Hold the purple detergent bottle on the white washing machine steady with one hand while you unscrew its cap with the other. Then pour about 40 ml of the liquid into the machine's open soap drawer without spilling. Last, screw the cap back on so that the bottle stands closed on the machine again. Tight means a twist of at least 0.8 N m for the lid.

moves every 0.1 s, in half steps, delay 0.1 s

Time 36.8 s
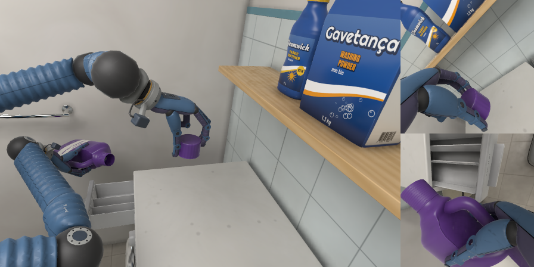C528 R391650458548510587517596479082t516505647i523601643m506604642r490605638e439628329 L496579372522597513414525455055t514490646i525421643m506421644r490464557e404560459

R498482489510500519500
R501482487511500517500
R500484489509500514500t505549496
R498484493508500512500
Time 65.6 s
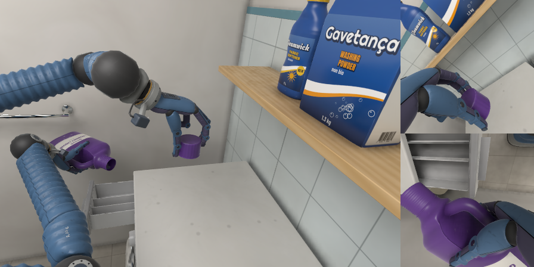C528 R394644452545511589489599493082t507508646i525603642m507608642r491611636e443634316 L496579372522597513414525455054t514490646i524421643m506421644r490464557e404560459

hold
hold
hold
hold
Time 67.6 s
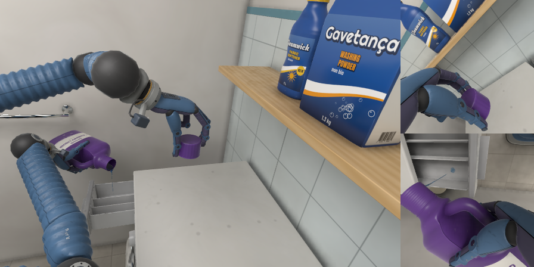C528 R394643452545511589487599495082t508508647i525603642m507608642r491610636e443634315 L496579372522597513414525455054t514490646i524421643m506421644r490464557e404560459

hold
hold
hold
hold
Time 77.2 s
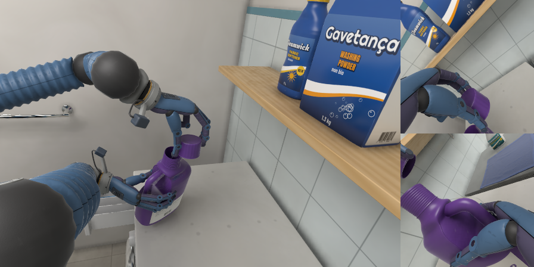C528 R481624391579503561557532424082t506508646i524603642m505607642r490610636e456552282 L496579372522597513414525456056t514491645i524420644m506420645r490464557e404559460

R549504444480514484500
R535506453487510489500
R523508462
R510504478499502497500
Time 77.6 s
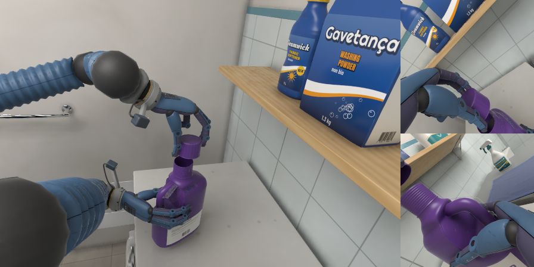C528 R492626379585501553552514416082t506508646i524603642m505607642r489610636e456550280 L496579372522597513414525456056t514491645i524420644m506420645r490464557e404559460

R501498492
hold
hold
hold
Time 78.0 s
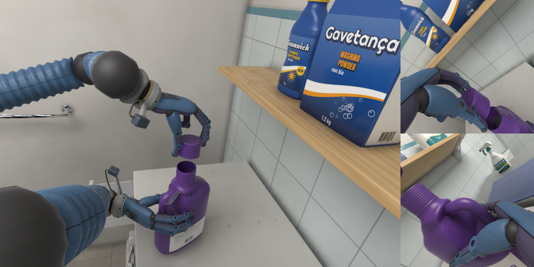C528 R493627376585501552552513415082t507508646i523603642m505607642r489610637e456551278 L496579372522597513414525456056t514491645i524420644m506420645r490464557e404559460

hold
hold
hold
hold
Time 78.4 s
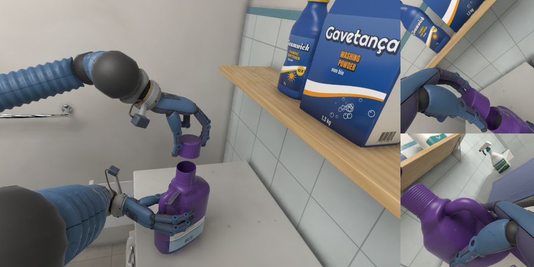C528 R493627376585501552552513415082t507508646i523603642m505607642r489610637e456551278 L496579372522597513414525455056t514491645i524420644m506420645r490464557e404559460

hold
hold
R499500497496500499500 L499504497
R501508496495500496500e498508521 L499512497
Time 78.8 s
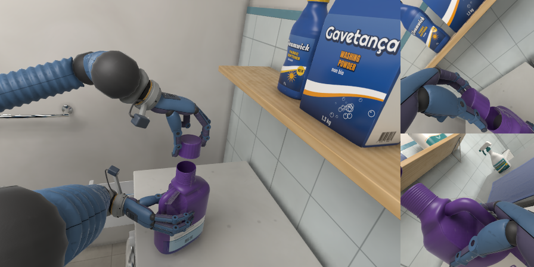C528 R493627376585501552552513415082t507508646i523603642m505607642r489610637e456551278 L496579372522597513414525455056t514491645i524420644m506420645r490464557e404559460

R503512497 L496520499
R503506497497500497500 L496526499
R501502498 L496528499t505451497
R497500497497502497500 L497526497
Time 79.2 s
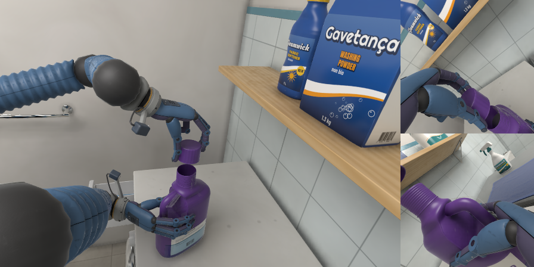C528 R494630376585501552552510415082t507508646i523603642m505607642r489610637e456552280 L496584372522597513414525455056t514491645i524420644m506420645r490464557e404562460

R497498497 L496524499e501514503
R498498499 L498520499
R498498499 L498514499t504452495
R496498499 L499510497
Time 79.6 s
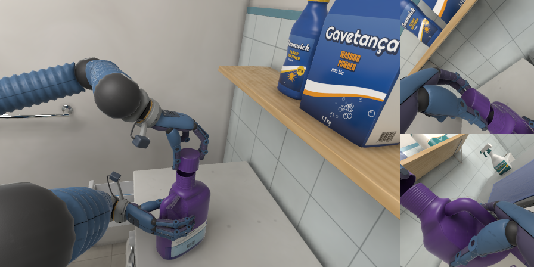C528 R494632376586500552551508415082t507508646i523603642m505607642r489610637e456553281 L496590372522597513414526456054t515489646i524420644m506421645r490464557e404565461

hold
L497498497
hold
hold
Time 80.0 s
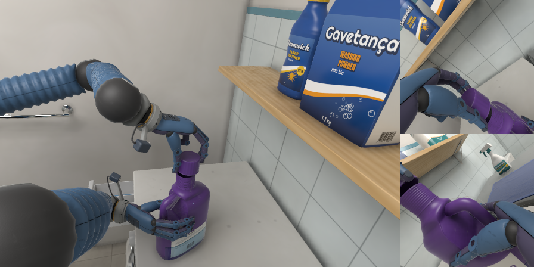C528 R494632376586500552551508415082t507508646i523603642m505607642r489610637e456553282 L497592372522597513414525455056t514490646i524420644m506420645r490464557e404566461

hold
hold
hold
hold
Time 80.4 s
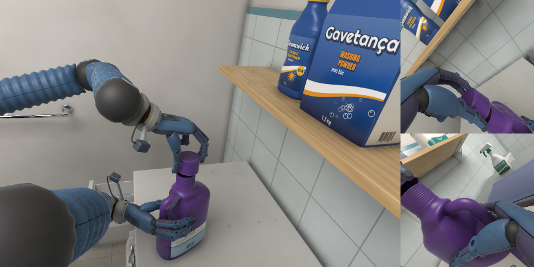C528 R494632376586500552551508415082t507508646i523603642m505607642r489610637e456553282 L496592372522597513414525455056t514491646i524420644m506420645r490464557e404566461

hold
hold
L494498498503500497500
R499496497 L493500497506500496500
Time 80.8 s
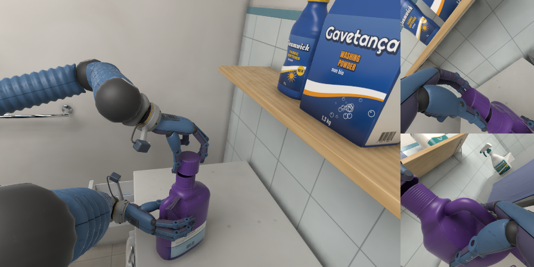C528 R494632376586500552551508415082t507508646i523603642m505607642r489610637e456553282 L496592372522597513414525456056t514491646i524420644m506420645r490464557e404566461

L491502496508500497500
L491502495508500495500
L493502495508500497500
R498496499 L495500496505498498500
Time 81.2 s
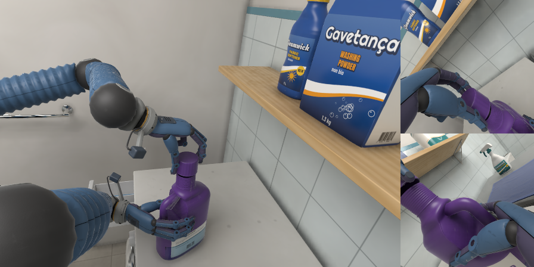C528 R494632376586500552551508415082t508508646i524603642m505607642r489609637e456553282 L495593372525595518415530457056t514491646i524420644m506420645r490464557e404565461

hold
L497498497503500499500
R497496497
hold
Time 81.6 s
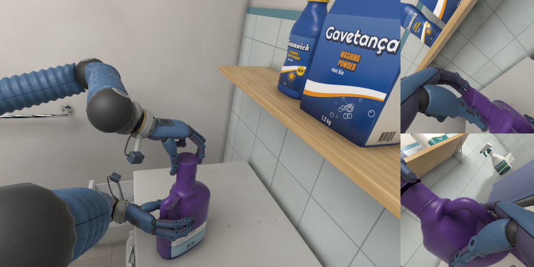C528 R494633376586501552551508415082t508508647i524603642m505607642r489609637e456553282 L495593372526594521416533457056t514491646i524420644m506420645r490464557e404565460

hold
hold
hold
hold
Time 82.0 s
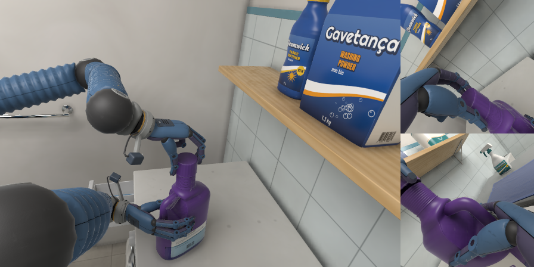C528 R494633376586501552551508415082t508507647i524603642m505607642r490609637e456553282 L495593372526594521416533457056t514491646i524420644m506420645r490464557e405565460

hold
hold
hold
Lt503451497
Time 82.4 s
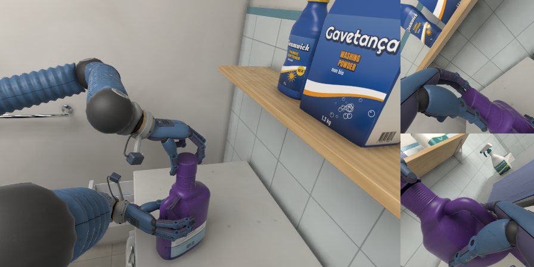C528 R494633376586501552551508415082t508507647i524603642m505607642r490609637e456553282 L495593372526594521416533457056t514491646i524420644m506420645r490464557e405565460

L499498497
L499502497
R499498497 L499504497t504451495i496532490
L498506499
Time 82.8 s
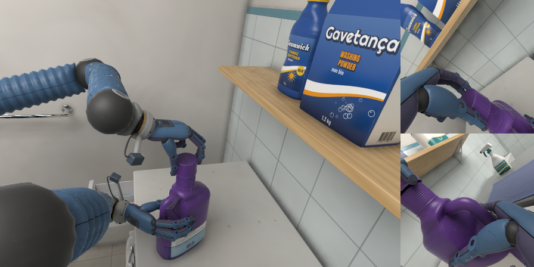C528 R494633376586501552551508415082t508507647i524603642m505607642r490609637e456553282 L495594372526594521416533457054t514490646i524421643m506421644r490464557e405565460

L498506499
L499510497
R499494497500500500500 L499496497
hold
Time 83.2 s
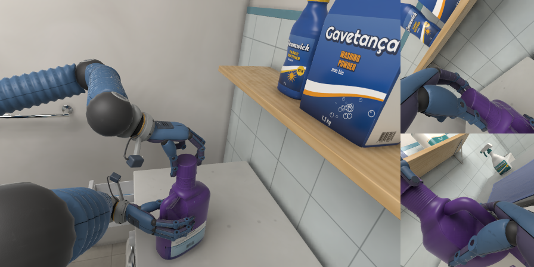C528 R494633376586501552552508415082t509507647i524603642m506607642r490609637e456553282 L495595372527594521416533457055t514490646i523421643m505421644r490464557e405566460

hold
hold
hold
hold
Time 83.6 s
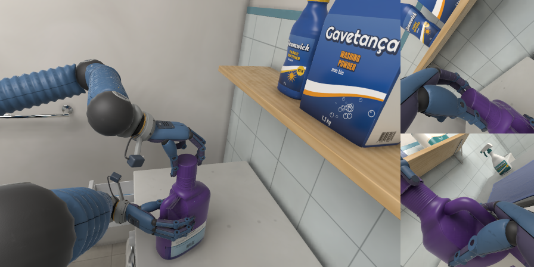C528 R494633376586501552552508415082t509507647i524603642m505607642r490609637e456553282 L495594372526594521416533457055t514490646i523421643m505421644r490464557e405566460

hold
hold
hold
hold
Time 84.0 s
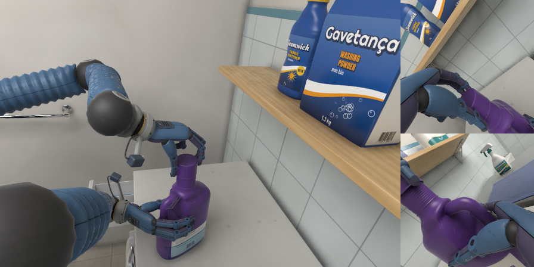C528 R494633376586501552552508415082t509507647i524603642m505607642r489609637e456553282 L495594372526594521416533457055t514490646i523421643m505421644r490464557e405566460

hold
hold
L499498497
L501496498499500502500
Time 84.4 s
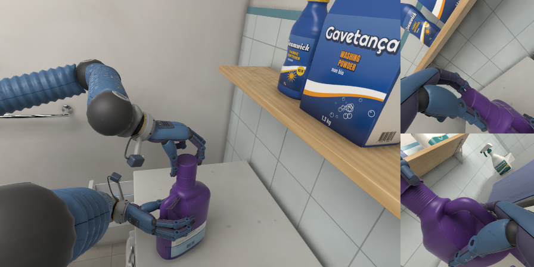C528 R494633376586501552552508415082t509507647i524603642m505607642r489609637e456553282 L495594372526594521416533457055t514490646i523421643m505421644r490464557e405566460

L501498498
L501500498
L499502497
L497502497
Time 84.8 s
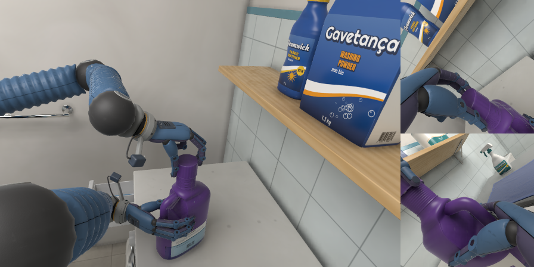C528 R494633376586501552552508415082t509507647i524603642m505607642r489609637e456553282 L496595372525595521415532457055t514491646i523421643m505421644r490464557e405566460

L497506497
L498506499
L498508499
L496508499
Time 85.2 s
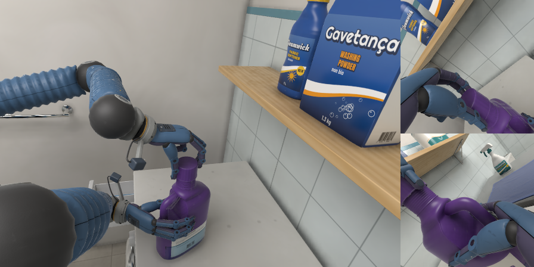C528 R494633376586501552552508415082t509507647i524603642m505607642r489609637e456553282 L496597372525595521415532457055t514491646i523421643m505421644r490464557e405567460

L497508497
L499508497
L499508497
L496508499
